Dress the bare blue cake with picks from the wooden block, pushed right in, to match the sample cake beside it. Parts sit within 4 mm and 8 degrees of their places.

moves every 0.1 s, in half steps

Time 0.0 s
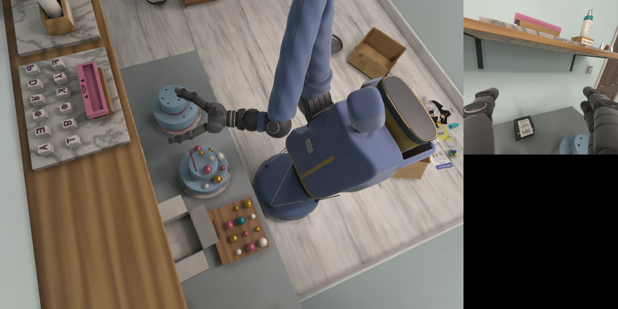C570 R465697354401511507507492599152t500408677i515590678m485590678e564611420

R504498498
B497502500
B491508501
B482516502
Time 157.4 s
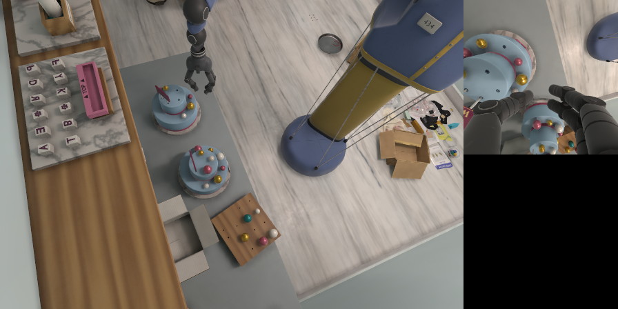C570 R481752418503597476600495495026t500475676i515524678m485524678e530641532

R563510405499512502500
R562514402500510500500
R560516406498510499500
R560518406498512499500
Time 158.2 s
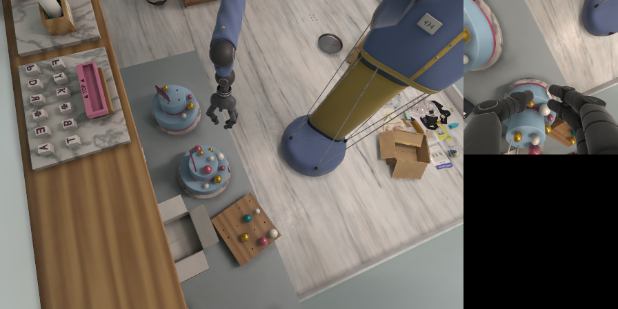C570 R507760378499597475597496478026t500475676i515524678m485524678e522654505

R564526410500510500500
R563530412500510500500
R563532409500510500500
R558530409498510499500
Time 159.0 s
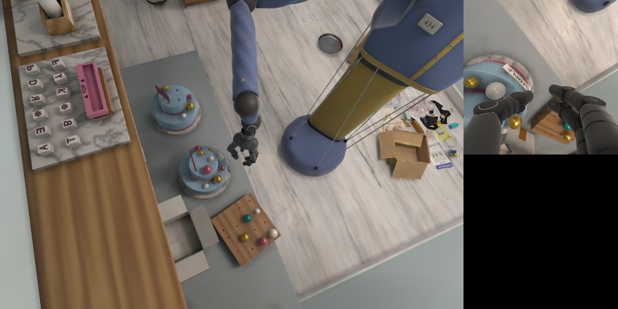C570 R531773339496597476593494464026t500475676i515524678m485524678e522671466

R548520398498508499500e519532397
R546520399498508499500
R546520399500508500500
R546518399500506500500
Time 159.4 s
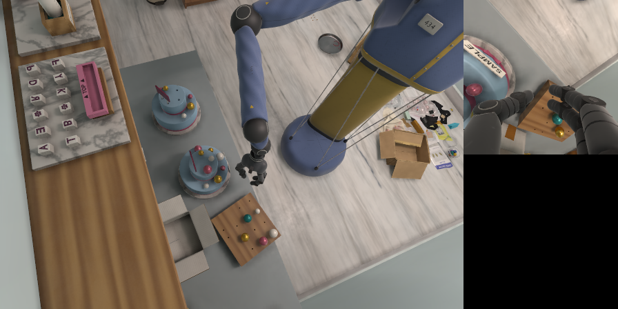C570 R540778317496597476591493459026t500475676i515524678m485524678e527677443

R544518398498506499500
R540516400498506499500
R537514410500506500500
R529510422500504500500
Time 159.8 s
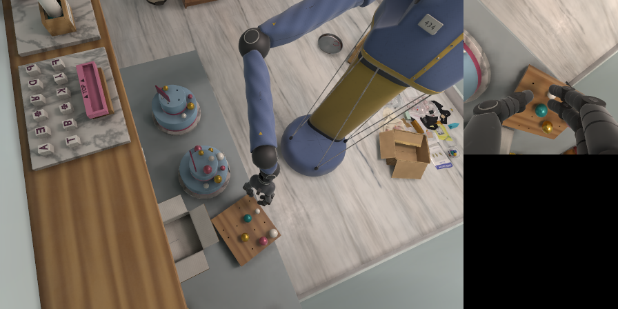C570 R548782298497597476589492455026t500475676i515524678m485524678e535682422

R519506442
R512500458
R506498478
hold
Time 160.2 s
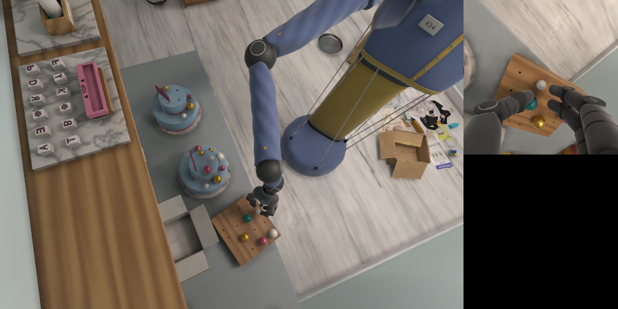C570 R551784286497597477588492454026t500475676i515524678m485524678e540683413

hold
hold
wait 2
R503498502
hold
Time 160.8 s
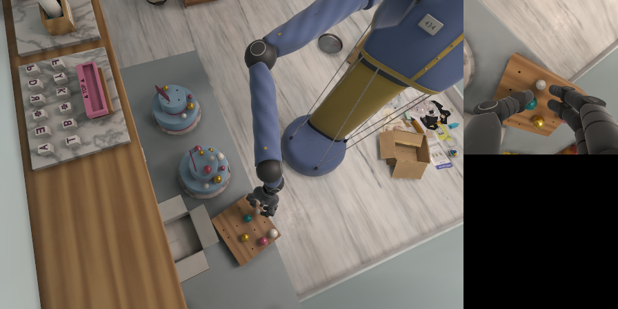C570 R552784286496597476589492454026t500475676i515524678m485524678e540683413

R503496502
hold
hold
R501514498
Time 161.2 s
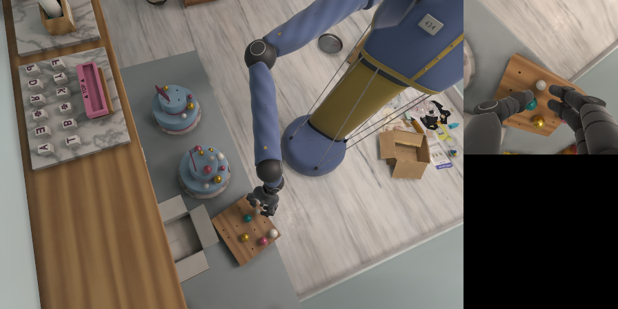C570 R551784286496597476588492454026t500475676i515524678m485524678e540683413

R501532494e510510487
R503542495
R501538494
R501534498
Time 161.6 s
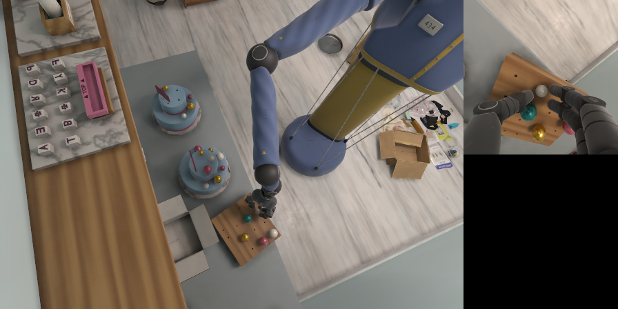C570 R551793285497597477589492454026t500475676i515524678m485524678e542685412

R503524499
R503516499
R504508498
hold
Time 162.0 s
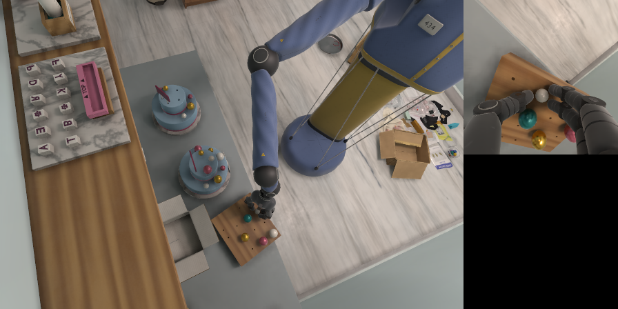C570 R551796285497597476588492454026t500475676i515524678m485524678e543688411

hold
R502498501
hold
Rt500503500i500497500m500497500
Rt500504500i500496500m500496500
Ri500496500
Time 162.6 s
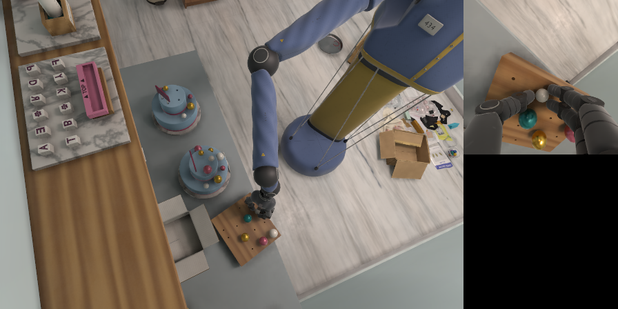C570 R551797285496597476588492454021t500478676i515521678m485521678e543688411

Rt500504500i500496500m500496500
Rt500499500i500501500m500501500
Rt500506498i500495499m500496499
Rt500513495i500490496m500491497
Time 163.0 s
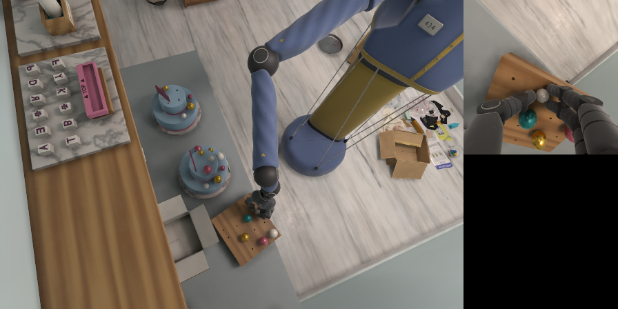C570 R551797284496597476588492454016t500481676i515520678m485518677e543688411

Rt500515494i500488496m500489496
Rt500510496i500491496m500493497
Rt500510496i500489496m500493497
Rt500511496m500493498
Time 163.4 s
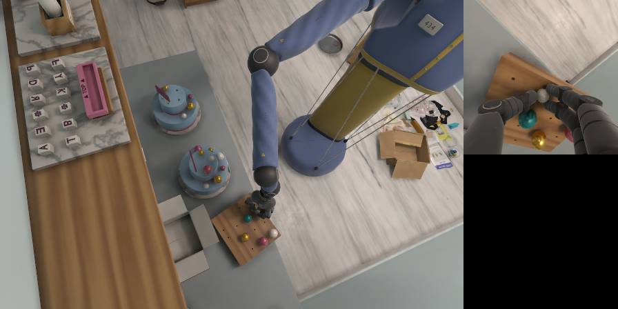C570 R551797284496597476588492454012t500482675i515519677m485516676e543688411

hold
Ri500489497m500493498
Rt500512495i500488496
R503494502m500492497
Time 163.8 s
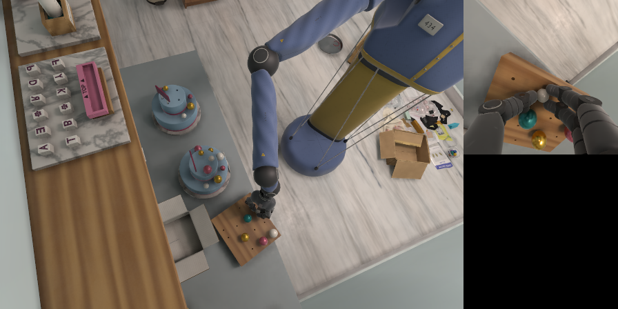C570 R551797284496597476588492454012t500483675i515519677m485516677e543688411

R503490502t500513495i500487496
R503482499m500491497
R503474499i500487495
R503464499t500514494i500486495
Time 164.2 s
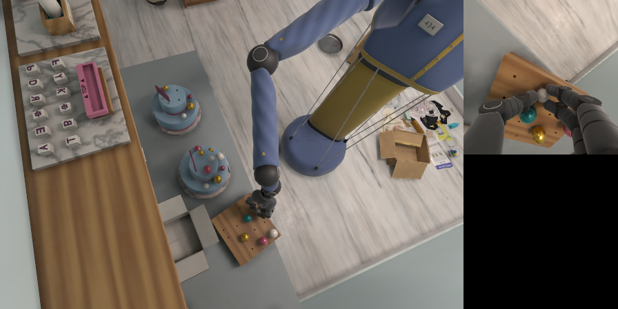C570 R551793285496597476589492454011t500483675i515518678m485515676e543686411

R503454502
R502446501t500515494m500491497
R503446499
R503452499i500485495
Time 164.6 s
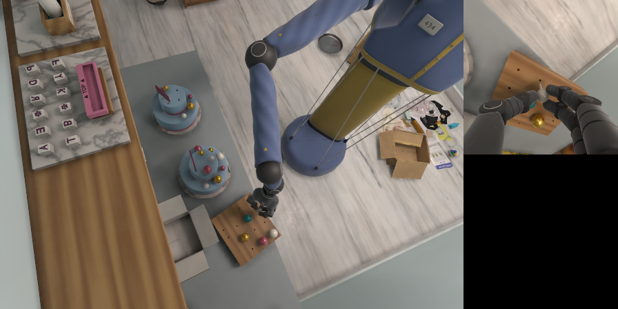C570 R551784285496597476589492454011t500483675i515518678m485515677e540682412

R503470502t500515493i500485494m500490496
hold
hold
hold
R497486512500502500500
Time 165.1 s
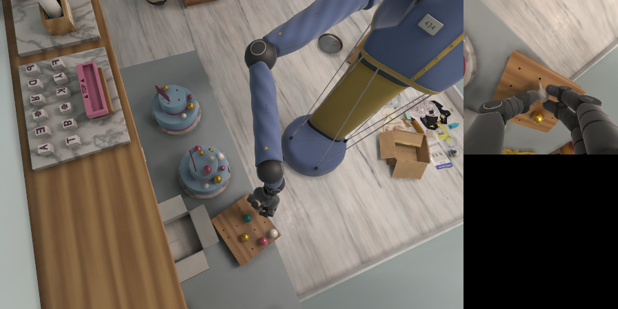C570 R551781285496597476588492454011t500483675i515518678m485515676e540681412

R490474527497504501500
R477468545497506501500
R470466561496508500500
R458464575494510501500e462484585
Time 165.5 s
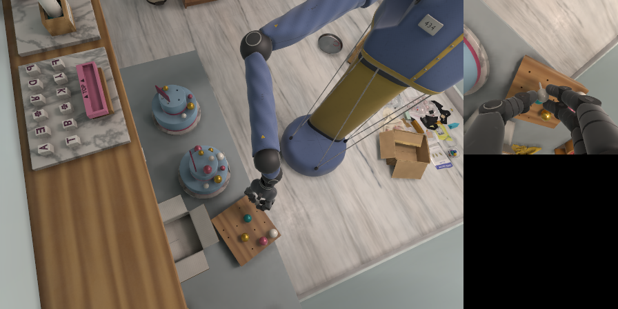C570 R547776291495597475587492451011t500483675i515518678m485515676e534679422

R448462588494512501500
R445462590494514501500
R443464592494516501500
R446464591494516501500
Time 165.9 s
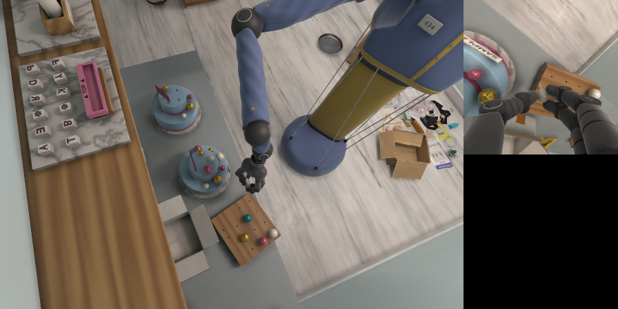C570 R534768312491595470581490442011t500483675i515518678m485515676e526675444

R445464593494516501500
R445466593494516501500
R444466595497516501500e485470597
R445468593497516501500e489466594
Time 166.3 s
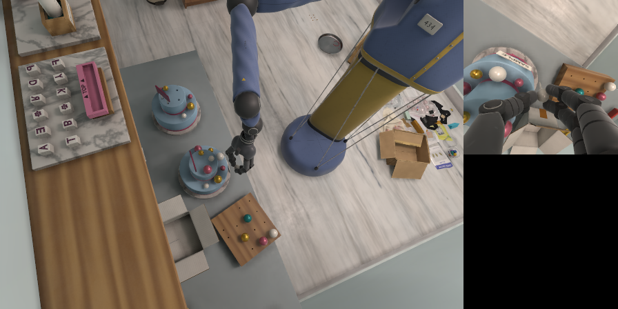C570 R521761331486594468574488434011t500483675i515518678m485515676e522670466

R446466591497516501500
R449470595499516502500
R449470595499516502500
R449472595500514500500
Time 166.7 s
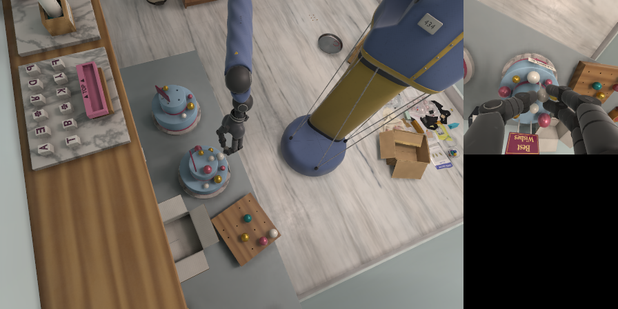C570 R509755351482593468566487425011t500483675i515518678m485515676e521663486

R448474597500514500500
R450474596503516499500
R452474597503516499500
R452476597503514499500t500515494i500484493m500491497
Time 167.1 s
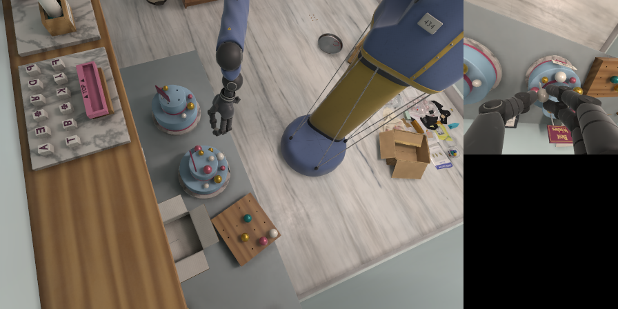C570 R499751369479593471558488419011t500483675i515518678m485515676e522656504

R448478600503514499500
R448480597504514498500e514460565
R446482596505512496500
R441484593505512496500
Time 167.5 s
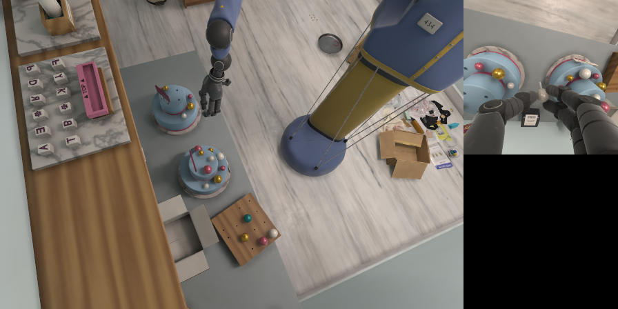C570 R485747392478594475549489413011t500483675i515518677m485515676e525648519

R436490592505512496500
R432494587505512496500
R427498584505512496500
R425500581507510497500
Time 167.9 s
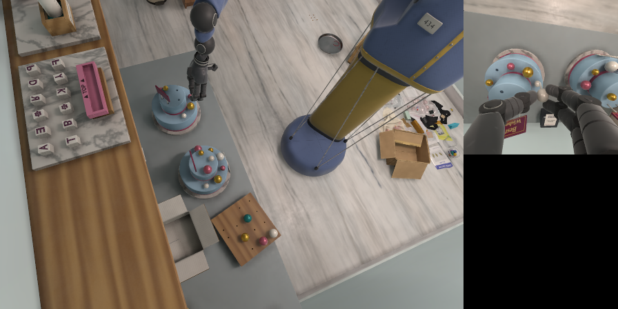C570 R470746411479596480540490409011t500483675i515518677m485515676e528644527

R425500576505508496500
R430502568504508498500
R439502557504506498500
R453502542503504499500
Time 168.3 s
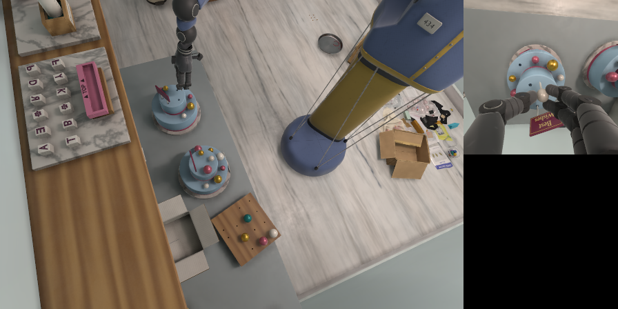C570 R454747425481597484535491407011t500483675i515518677m485515676e529643529

R467502527
R483500513
hold
hold
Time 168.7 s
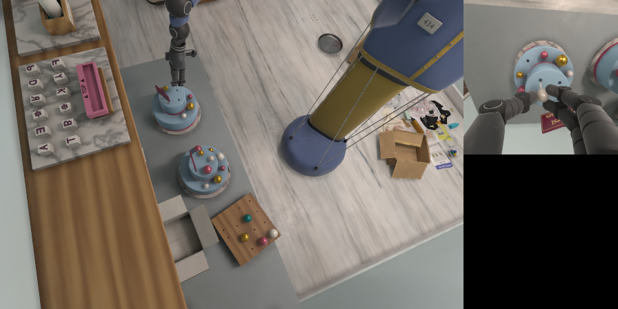C570 R449748429482597484535492407011t500483675i515518677m485515676e529643528

hold
hold
R503502499
R500506496
